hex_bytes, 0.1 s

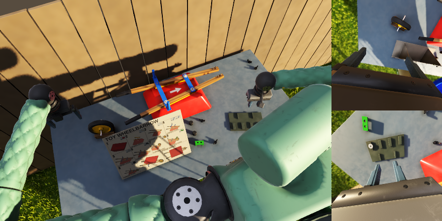R 393 1101 649, 0 100 0, -100 0 -4, 35. L -519 899 482, 0 100 0, 94 0 35, 110. Base. Camera 1303, -7 87 50, 100 8 0

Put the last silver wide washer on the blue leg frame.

8787138A97F77EE813AF6800800800800800800000800800800
